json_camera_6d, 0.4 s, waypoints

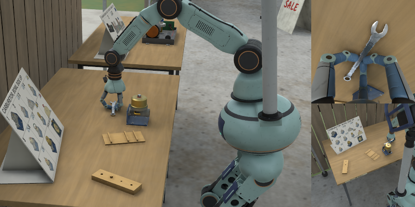R -185 25 2142, -3 92 39, 100 0 8, 9, tips 0 -20 133, 6 5 134, -7 5 134. Base. Camera 852, 4 -92 -38
{"arm": {"position": [-0.185, 0.025, 2.142], "rotation": [-0.073, -0.389, 0.919, 0.997, -0.001, 0.078], "gripper": 0.009, "thumb": [0.000, -0.020, 0.133], "index": [0.006, 0.005, 0.134], "middle": [-0.007, 0.005, 0.134]}, "base": [0.000, 0.000, 0.000]}

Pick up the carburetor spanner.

{"arm": {"position": [-0.186, 0.022, 2.140], "rotation": [-0.073, -0.388, 0.919, 0.997, -0.002, 0.078], "gripper": 0.000, "thumb": [0.000, -0.015, 0.130], "index": [0.002, 0.001, 0.129], "middle": [-0.003, 0.002, 0.129]}, "base": [0.000, 0.000, 0.000]}
